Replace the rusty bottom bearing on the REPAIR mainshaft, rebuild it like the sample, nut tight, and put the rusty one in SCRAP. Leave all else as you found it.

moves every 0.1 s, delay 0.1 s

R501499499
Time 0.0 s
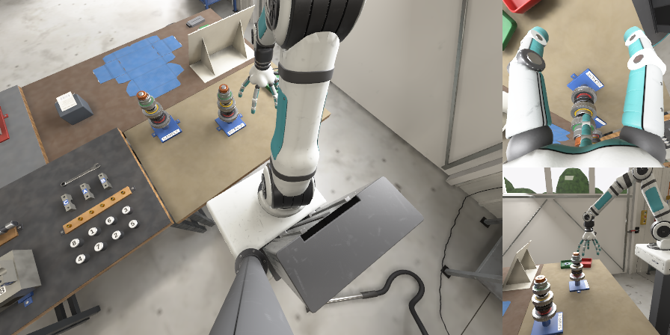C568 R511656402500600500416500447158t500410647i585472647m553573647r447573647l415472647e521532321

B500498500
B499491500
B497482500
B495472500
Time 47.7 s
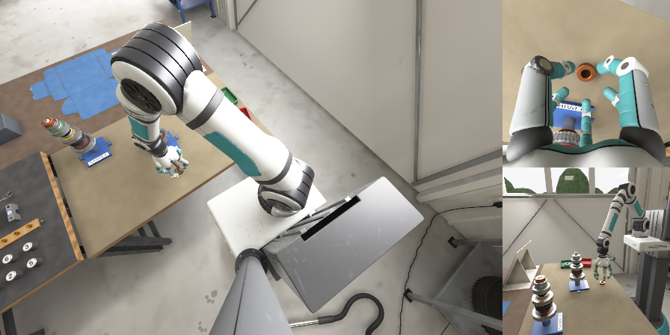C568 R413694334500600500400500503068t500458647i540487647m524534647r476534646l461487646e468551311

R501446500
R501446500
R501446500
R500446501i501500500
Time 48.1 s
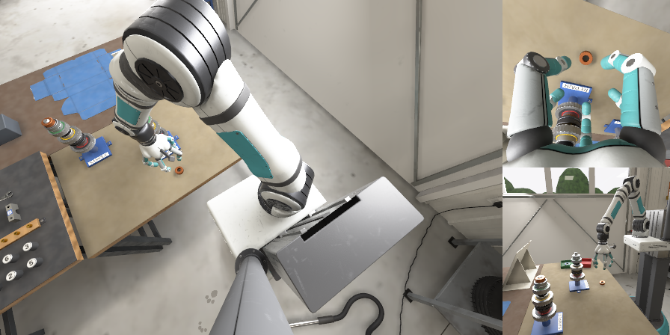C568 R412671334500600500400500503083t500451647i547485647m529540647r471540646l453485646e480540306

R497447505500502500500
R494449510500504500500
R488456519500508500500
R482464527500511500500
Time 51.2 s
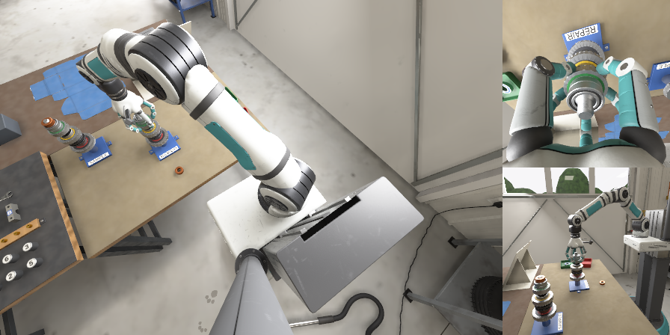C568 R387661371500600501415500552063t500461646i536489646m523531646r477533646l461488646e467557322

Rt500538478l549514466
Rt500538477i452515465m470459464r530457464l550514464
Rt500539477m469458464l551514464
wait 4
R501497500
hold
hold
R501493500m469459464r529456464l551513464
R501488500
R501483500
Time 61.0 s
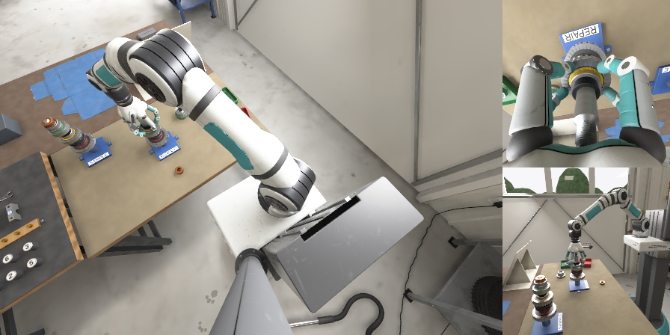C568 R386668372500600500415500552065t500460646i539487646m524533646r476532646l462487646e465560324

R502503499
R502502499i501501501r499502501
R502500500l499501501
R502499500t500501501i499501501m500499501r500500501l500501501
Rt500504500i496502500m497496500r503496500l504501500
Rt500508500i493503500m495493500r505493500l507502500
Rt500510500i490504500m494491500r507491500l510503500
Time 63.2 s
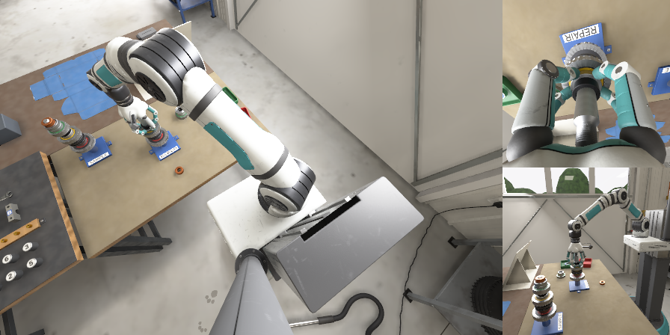C568 R387668371500600500415500552043t500470645i528491645m517525645r483524645l471492645e466560324

R502486500
R502474500
R502464500m474460462l545511463
R502453500
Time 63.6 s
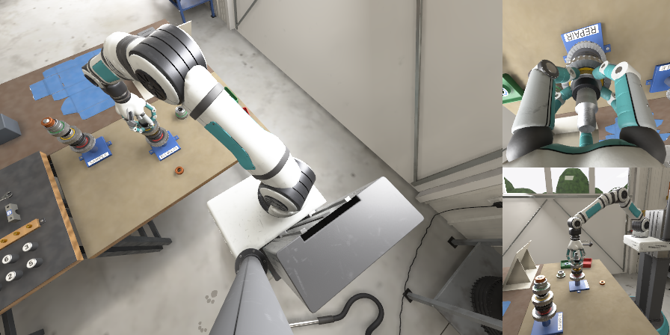C568 R388662371500600500415500552043t500470645i528491645m517525645r483524645l471492645e467558323

R502450500
R502450500
R502453499
R500461498
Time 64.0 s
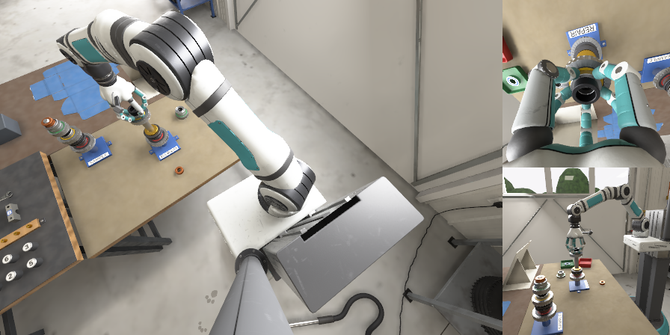C568 R388643371500600500415500552043t500470645i528491645m517524645r483524645l471491645e471552320

R497470496
R492481492
R486488486
R478493478
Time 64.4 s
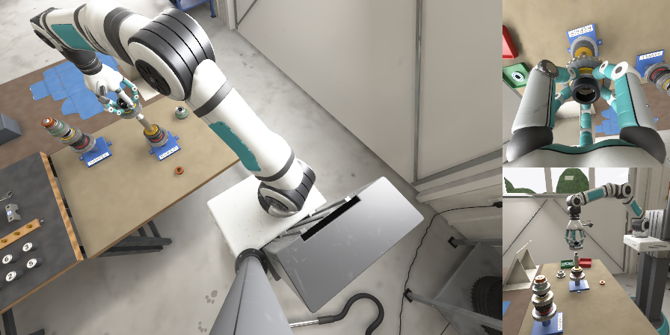C568 R385633370500600500415500552043t500470645i528491645m517524645r483524645l471491645e472550318

R471495473
R466498468
R463500465i456516462m475460461l546511463
R464505466
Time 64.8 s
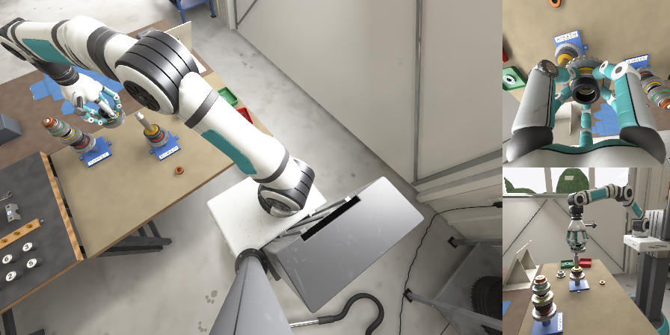C568 R371633357500600500415500552043t500470645i528491645m517524645r483524645l471491645e465556315

R468512469
R474520475
R480527481
R486537487
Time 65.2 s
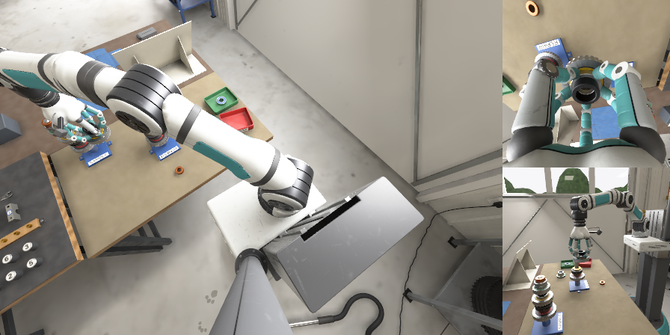C568 R357641345500600500415500552043t500470645i528491645m517524645r483524645l471491645e455567312

R492544491
R497548495
R500549498
R502550500
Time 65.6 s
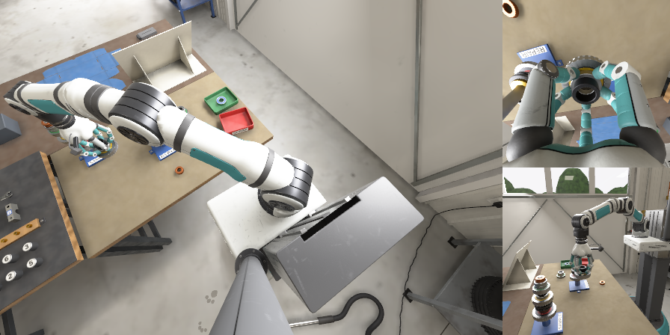C568 R353662341500600500415500552043t500470645i528491645m517524645r483524645l471491645e449576311

R502550500
R502549500
R502546500
R502539499
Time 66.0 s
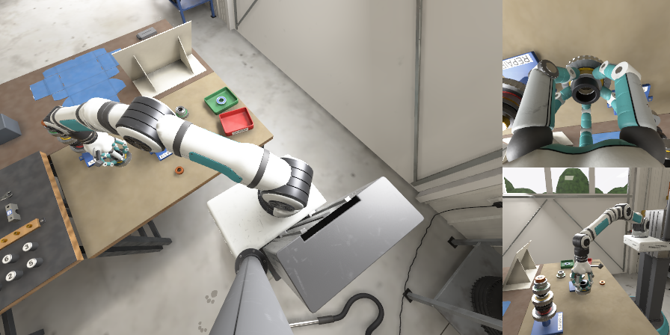C568 R353686341500600500415500552043t500470645i528491645m517524645r483524645l471491645e446586312

R502531500
R502522500i456517462m475459461l546510463
R502514500
R501508499
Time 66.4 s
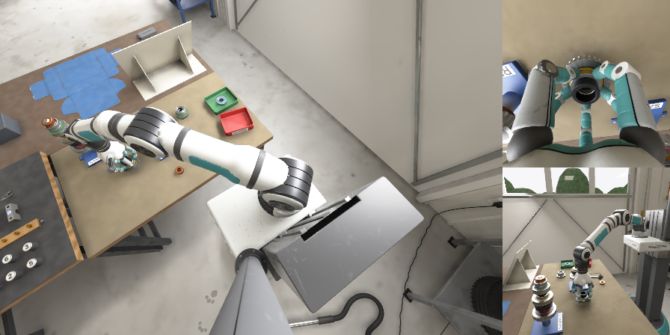C568 R353700341500600500415500552043t500470645i528491645m517524645r483524645l471491645e443595313

R502507499t500528484i464514474m479467474r522469474l538509475
Rt500510496i486505494m492487494r509488494l515503494
Rt500499500i500500501m500500501r500500501l500500501
R501494500m501500500r500501500l499500500
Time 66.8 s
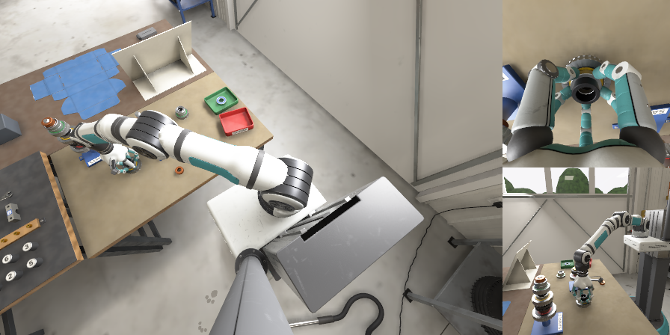C568 R353704341500600500415500552045t500469645i529491646m517525646r482524646l471491646e442598313

R501494500t500500499i500500499m500500499
Rt500500499i500500499m500500499r500500499
Rt500499499i502500498m501502499r499502499l499499499
Rt500493500i508498499m505507500r495507500l493497499
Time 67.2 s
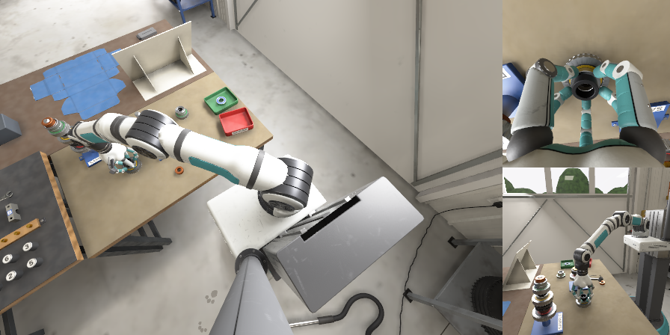C568 R353702341500600500415500552047t500467645i531490646m518525645r482525646l469491646e442598313

Rt500490501i509497500m505507501r495507501l491496500
Rt500492501i507498501r495506501l493497501
Rt500497501m503503501
R502499499l499500501
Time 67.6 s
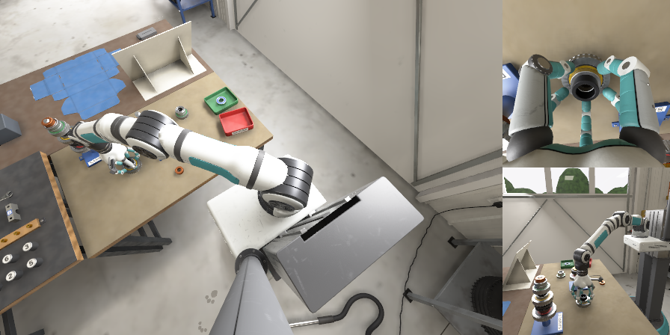C568 R353702341500600500415500552065t500458646i539488646m523532646r477532646l461487646e442598313

hold
R502499499
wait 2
R502492500
R502485500t500498500i502499500m502502500r498503500l498499500
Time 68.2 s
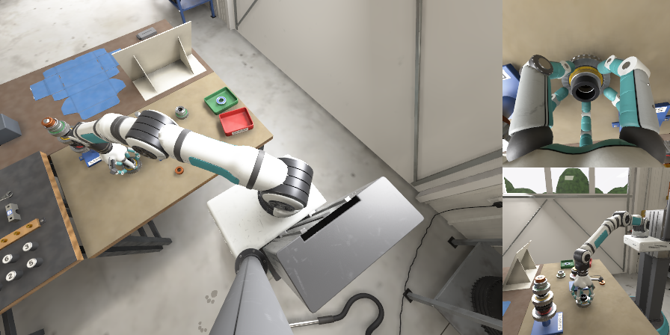C568 R353703341500600500415500552066t500459646i539488646m524533646r476533646l461487647e442598313

R502477499t500494500i506498500m504505500r496505500l494498500
R502472499t500491500i509497500m506508500r494508500l491497500
R502469499t500489500i511496500m507509500r494509500l489497500
R504469498t500489500i511496500m507510500r493510500l489496500
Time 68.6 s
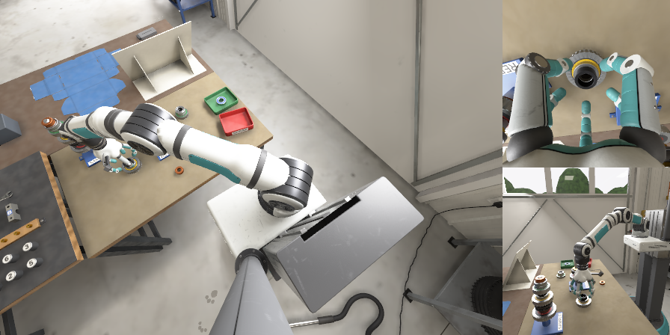C568 R353693341500600500415500552079t500452646i545486646m528538647r472538646l455485647e444592313

R508471495t500488500i511496500m507510500r493510500l489496500
R514475492t500488500i511496500m507510500r493510500l488496500
R519481488t500488500i512496500m507510500r493510500l488496500
R523488485t500489500i512496500m507510500r493510500l488496500
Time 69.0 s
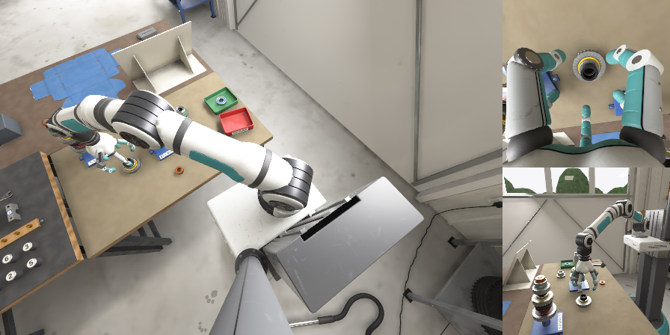C568 R357682339500600500415500552107t500438646i558481646m536549647r464549647l442481647e447581311

R525494483t500489500i512496500m507510500r493510500l488496500
R526497483t500489500i512496500m507510500r493510500l489497500
R526498484t500489500i511496500m507510500r493510500l489497500
R527499485t500492500
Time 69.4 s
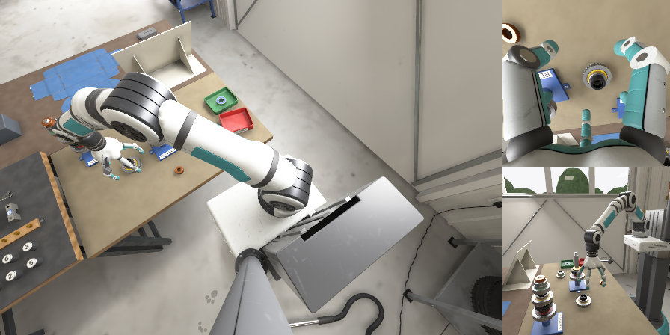C568 R367680332500600500415500552135t500424646i572477647m544561647r456561647l428477647e453568308

R528499487500500500500
R529499490500500501500
R530499496501500501500i501500500
R530499501501500502500
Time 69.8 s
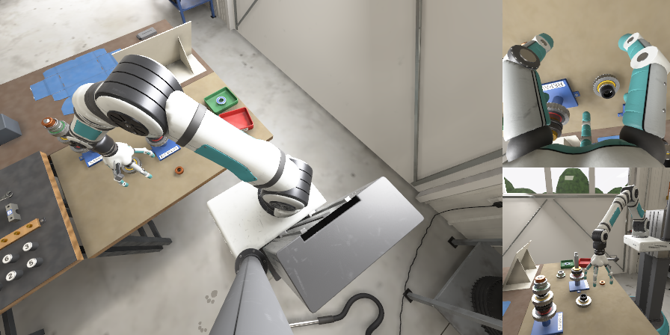C568 R379680327498600501415498552148t500418646i577475647m548566647r452566647l423475647e459558305

R529499506501501502500
R529499510502501502500
R527499514502501503500
R526500516502501503500
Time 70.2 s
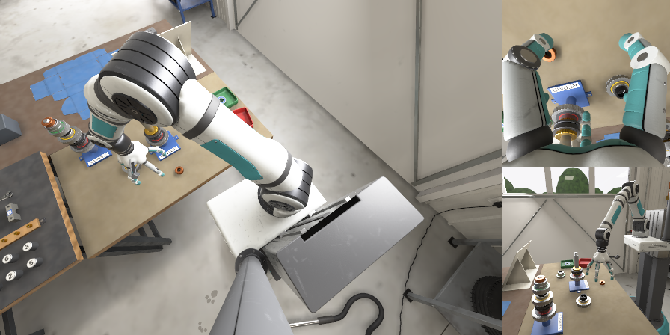C568 R391680330495600503415494553148t500418646i578475647m548566647r452566647l422475647e466550305

R525501518502501503500
R524501518502500503500
R524501518502501504500
R524501518503501504500
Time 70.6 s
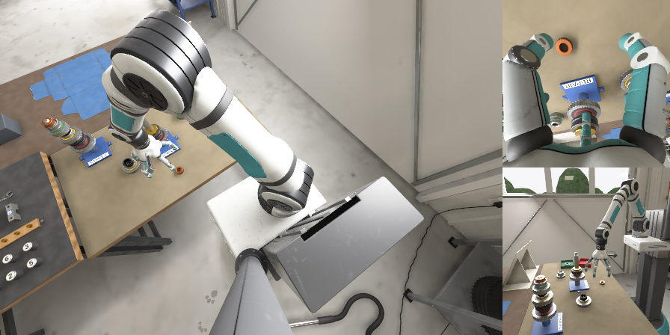C568 R401681338490599506416488553148t500418646i578475647m548566647r452566647l422475647e473546308

R524501518503501503500
R522502519502501503500
R517502522502501503500
R511502523502500503500
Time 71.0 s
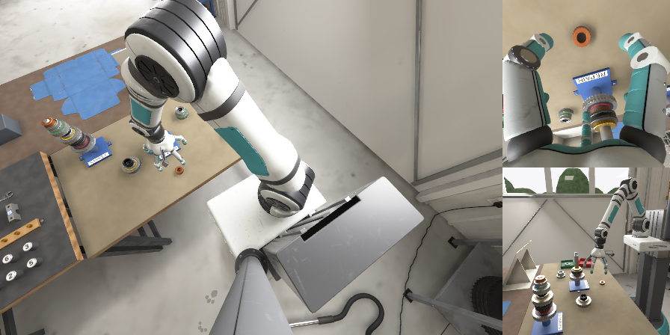C568 R409682345485599509418483554148t500418646i578475647m548566647r452566647l422475647e478542310

R501502523502500502500
R492501522
R484500519501501501500
R480499517
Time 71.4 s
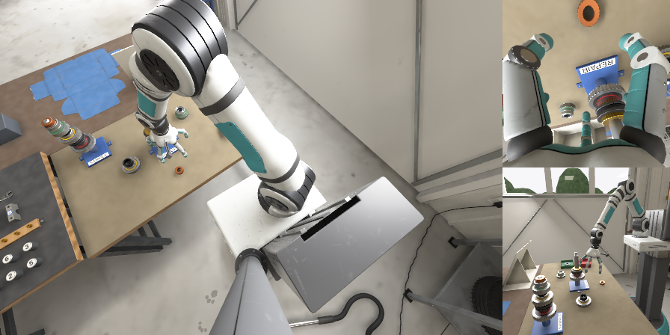C568 R408683356482598511419479554148t500418646i578475647m548566647r452566647l422475647e478544315

R482499513
R486500510
R490499507
R492499506
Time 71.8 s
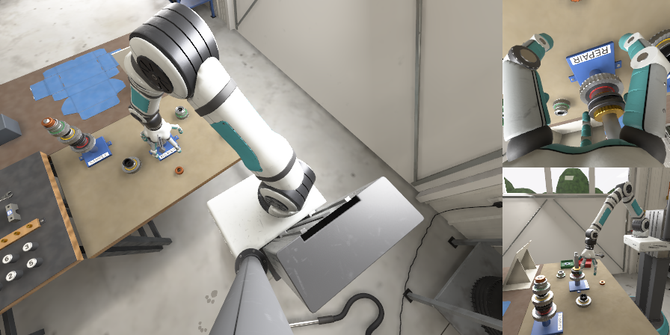C568 R401683362482598512419479555148t500418646i578475647m548566647r452566647l422475647e474548318

R496499503
hold
hold
R500499501t500502500i498501500m500499500r501499500l501500500
R498499502500499500500t500506500i495502500m497496500r503496500l504501500
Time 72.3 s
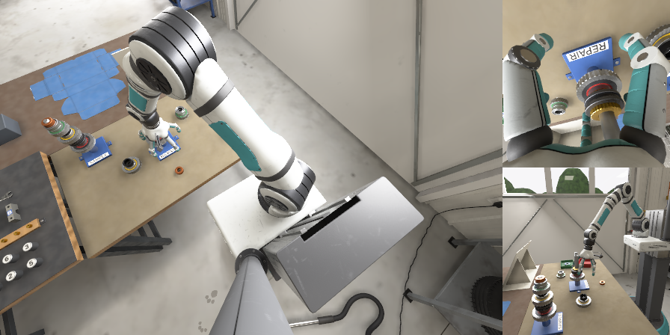C568 R399683363482598512419478555148t500418646i578475647m548566647r452566647l422475647e473550319

Rt500509500i492503500m495494500r505493500l507502500
Rt500511500i490503500m494492500r506492500l510503500
Rt500509500i489503500m494491500r506491500l510503500
Rt500506500i489503500m494491500r499501500l510503500
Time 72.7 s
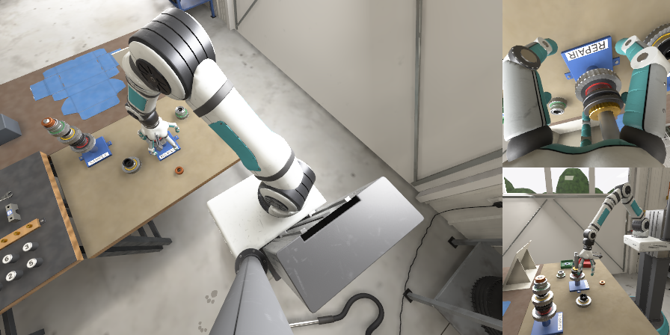C568 R398683364482598512418479554136t500425646i572477647m545562647r455562647l427476647e472550319

Rt500504500i489504500m501501500l510503500
R501499499t500505500i495502500m501503500l510503500
Rt500506500i495502500l504501500
Rt500507500i496501500l504501500
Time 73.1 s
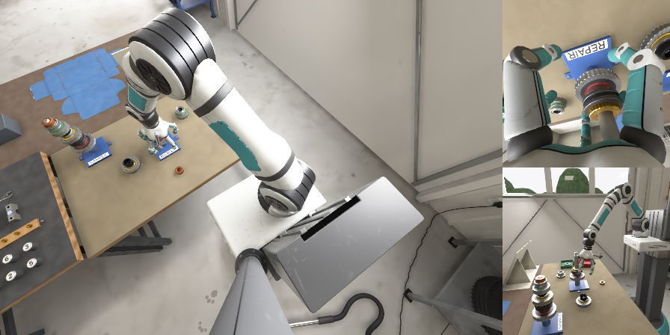C568 R398683364482598512419479554127t500434646i559481647m543558647r455561647l440481647e472550319

Rt500497500i498500500m499499500r502499500l501500499
Rt500500501i492502500m494492501r506493501l508503499
Rt500506500i484505498m488484500r512484501l517506498
Rt500516499i476508496m483477499r518477500l524508496
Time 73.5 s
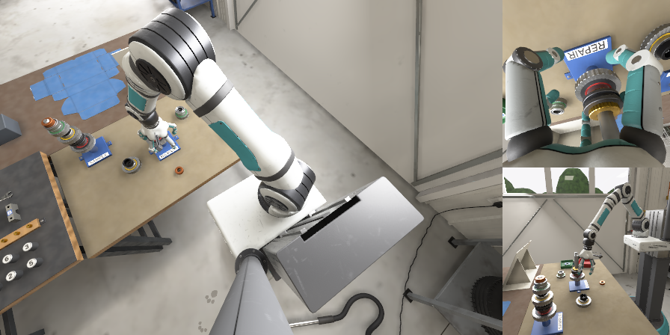C568 R398683364482598512419478554125t500436647i556482647m543558647r455560647l445482646e472550319

Ri480507496r517479500l520507496
Rt500514498i484506496m481479497r519480498l516505496
Rt500493500i519494503m493497499r508496499l481494503
Rt500490501m493498499r511498498
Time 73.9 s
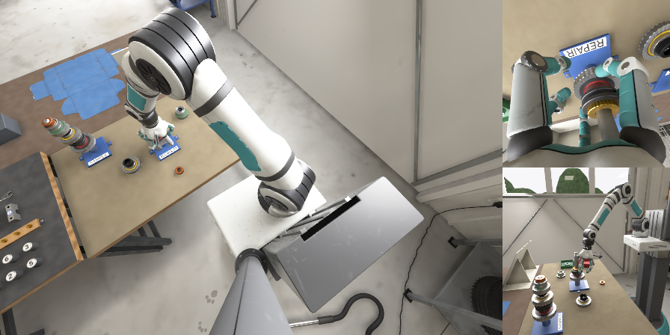C568 R397683364481597512419478554100t500452646i532490643m541547647r458547648l468490643e472550319

Rm492498499r512499498
Rm490496500r513497499
Rm488495500r513495499
Rm487494500r514494500
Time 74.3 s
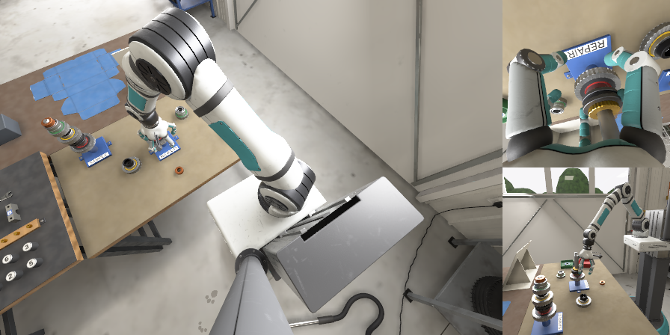C568 R398683364482598512419478554109t500442647i554483647m542550646r458549646l446483647e472550319

Rm485493500r515493500
Rm484493499r517493499
Rm483492499r518492499
Rm482491499r519491499
Rm481491499r520491499
Rm479490499r521490499
R503500499500500500500m478490499r523490499
R502500499501500501500m477490498r524490498
R501500500m476489498r525489498
R500500500501500502500m475489498
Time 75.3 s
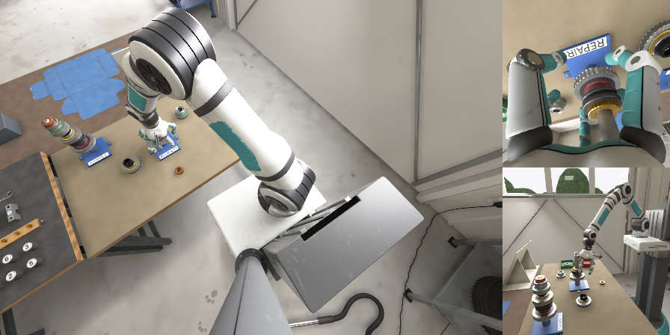C568 R397683364481597513419477554107t500442647i555482647m541548646r459548646l445482647e472550319

R499499501502500503500m475489497r526489497
R499494501m474490497r527490497
R500488500m474490497r530493496
R500481500m471493496r530494496
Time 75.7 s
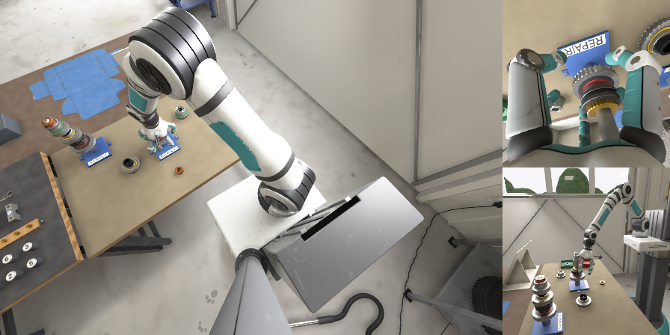C568 R397682364479597514420474554103t500442647i555482647m541544647r459544647l445482647e473550318

R501475500m470494496r531495496
R501472499499500499500m469495495r532495495
R501471500498500496500m468496495r533495495
R501473500495500492500m468496495r534495495
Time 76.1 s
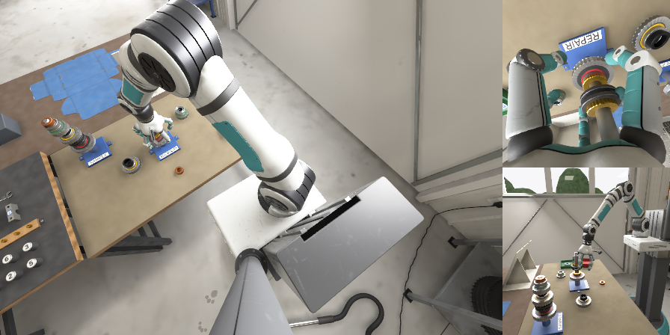C568 R396673364481597513419477554102t500442647i555482647m540543647r459544647l445482647e476547317

R500475500492500488500m467496494r535496494
R499477501491499486500m466497494r536496494
R499478501491499487500m465497494r537496493
R499478501493500490500m464497493
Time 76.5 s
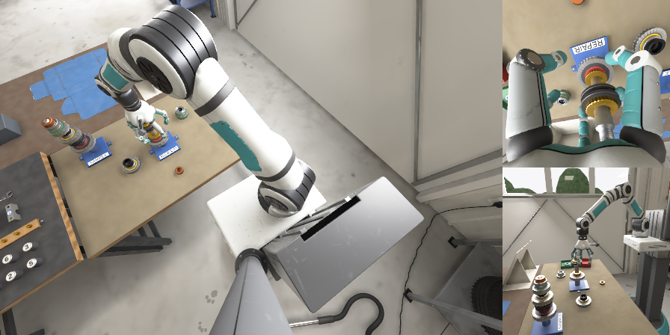C568 R397664364500600500417500555103t500442647i555482647m540544647r459544647l445482647e473549318

R500478501496500494500m464498493r538496493
R501482500502500503500m463498493r539497492
R502485499507500511500m462498492r540497492
R502481499507500510500m461498492r541497491
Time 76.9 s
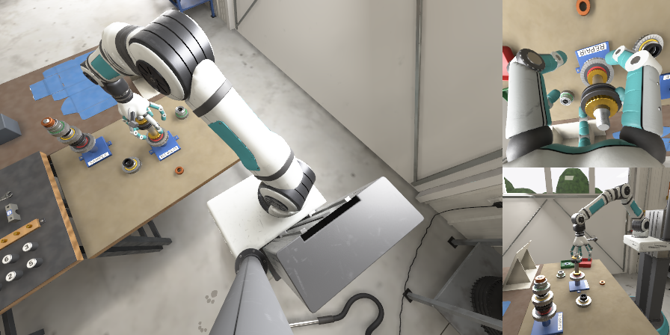C568 R397658364505600497417506555103t500442647i555482647m540544647r459544647l445482647e472551319

R502478499504500506500m460499492r542498491
R501482499m459498491
R501487500m458499491r543498490
R501492500r544498490
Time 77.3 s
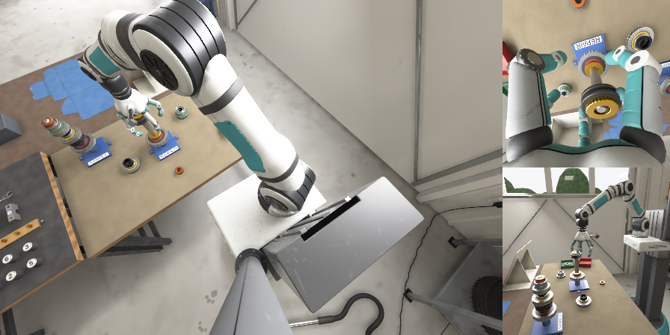C568 R397651364498600502417497555103t500442647i555482647m540545646r460544646l445482647e477545316

Rm457499491
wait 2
Rm456498490
hold
Rr544498490
Rm456498490
R502496499m456497490
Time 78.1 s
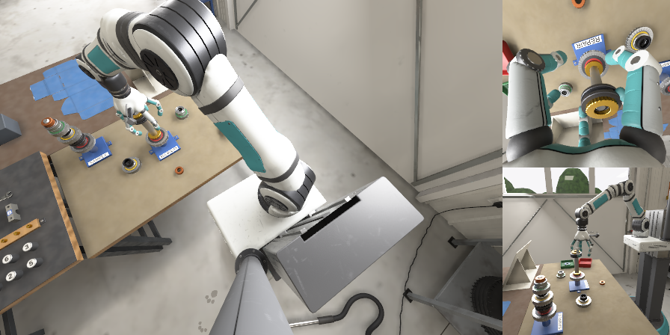C568 R397651365498600501417498555102t500442647i555482647m540544646r460544646l445482647e478545316

R502494499502500503500
R502490499502500504500
R502483499502500504500m455497490
R502478500502500504500
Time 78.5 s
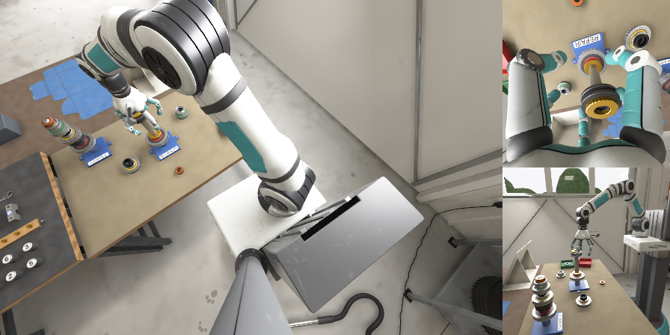C568 R397649364495600503417495555102t500442647i555482647m540544646r460544646l445482647e479544315

R502475500502500503500r545497490
R504476499m455496490
R508481498
R513487497
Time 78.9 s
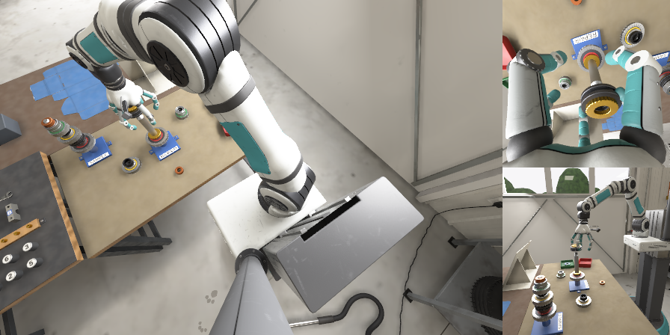C568 R397640364493600504417492555102t500442647i555482647m540544646r460544646l445482647e483540313

R520492495
R527495493
R535496491
R542496489m454495490
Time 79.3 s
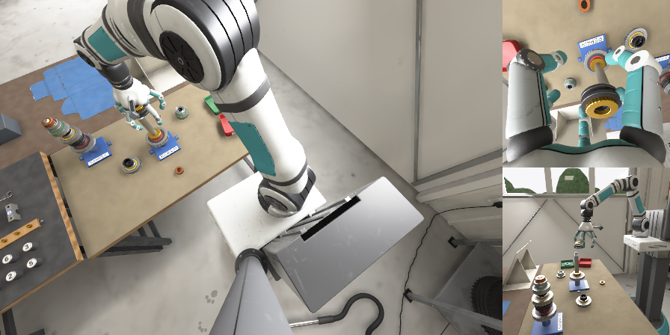C568 R406638362493600504417492555102t500442647i555482647m540544646r460544646l445482647e489536310

R546498488
R548500487r545496490
R548504488
R546509488
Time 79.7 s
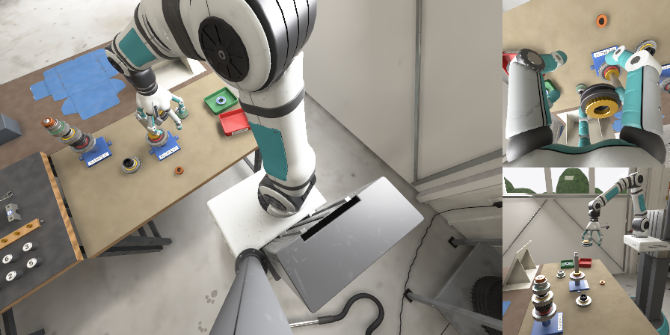C568 R425639357493600504417491555102t500442647i555482647m540543646r460543646l445482647e502530303

R543515489
R539520490
R534526491r546496489
R529531492
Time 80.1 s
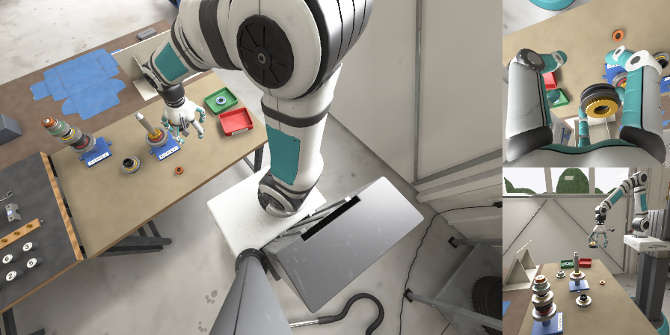C568 R443648352493600504417492555101t500442647i555482647m540542646r460543646l445482647e512527297

R523537494
R517542496
R512544497
R508545498
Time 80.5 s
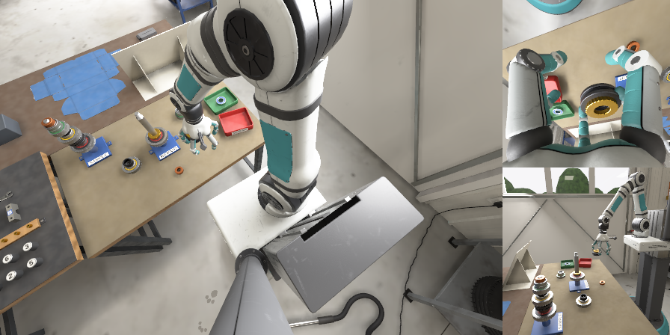C568 R451666350493600504417492555101t500442647i555482647m540542646r460543646l445482647e509528301

R504545499r546495489
R502546500
R501544500
R502542499
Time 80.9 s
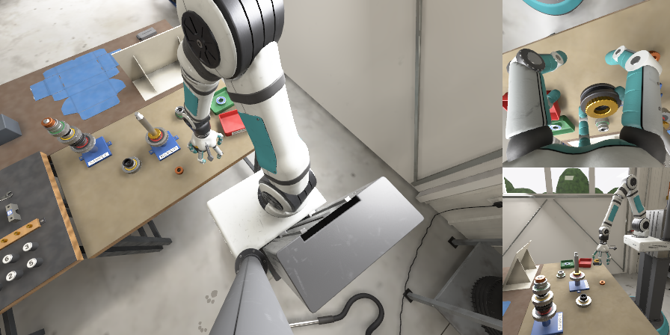C568 R453687350494600504417492555101t500442647i555482647m540542646r460543646l445482647e496534313

R501536499
R501529500
R501522500501500501500
R502516499m455498490
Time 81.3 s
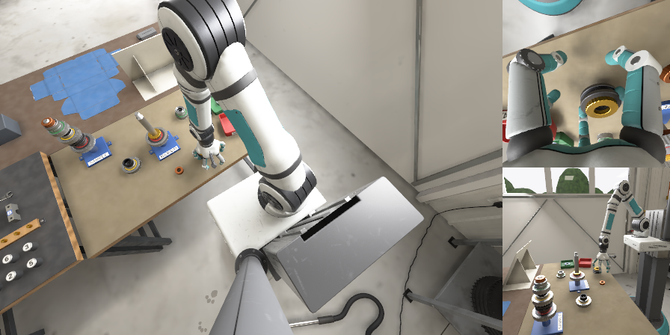C568 R453703350494600504417492555101t500442647i555482647m540542646r460543646l445482647e484544323

R501510499500500500500
R500504500499500499500
R500501500499500499500
hold
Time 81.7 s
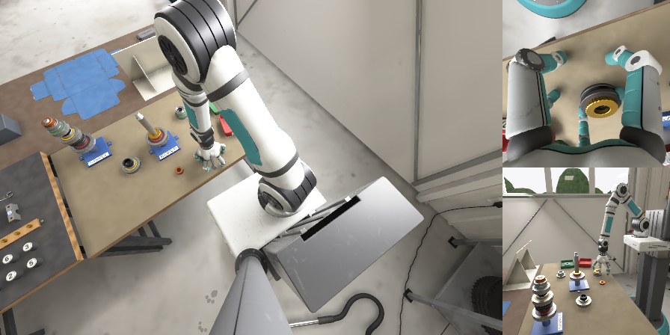C568 R453708350496600503417495555101t500442646i555482647m540542646r460543646l445482647e480548327

Rr547494489
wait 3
Rl499500500
R500499500m455499490
Ri501500500
hold
hold
Rt500497501i503499501m499505501r501505501l497499501
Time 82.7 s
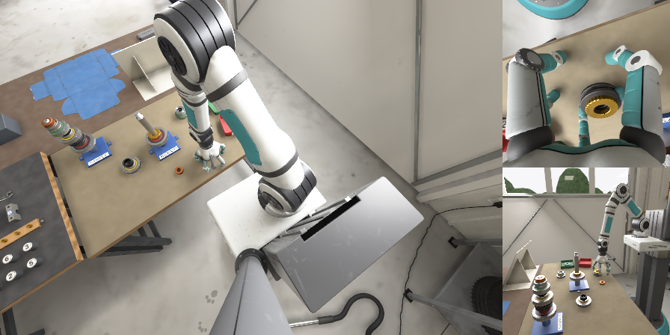C568 R452708350497600502417497555101t500441646i555482647m541542646r460543646l445482646e480549327

Rt500485500i518494500m508517500r492517500l482494500
Rt500462494i533489495m518532495r479534494l466489495
Rt500450486i549484486m522540488r476540488l451484486
Rt500457481i543486481m520537483r478538482l457486481
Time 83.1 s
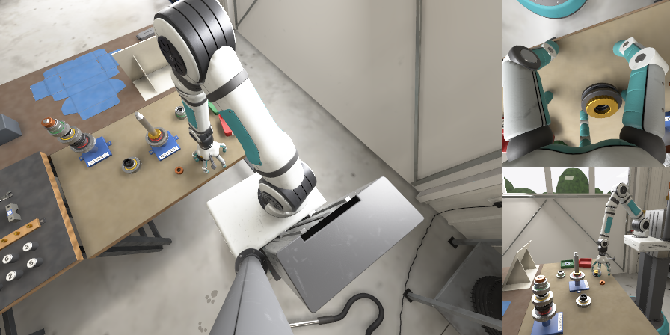C568 R452708350496600502417496555148t500418645i576475646m552563646r448564646l423475646e480549327

Rt500475485m513525485
Rt500489492m507514490r494513490
Rm504506495
Ri503499498
